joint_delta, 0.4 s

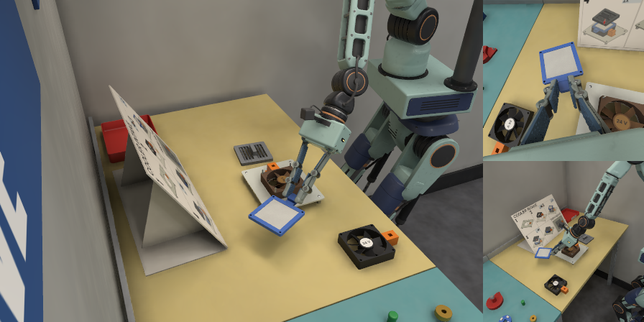R joints -26 38 22 117 -139 21 -44, 484 421 104, 53 42 -74, 63 -78 1, 21. Torso joints 378. Base. Camera 725 1173 741, -12 -81 -57, -99 16 -2

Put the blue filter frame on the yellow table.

R549641553408394512465480 B500500500
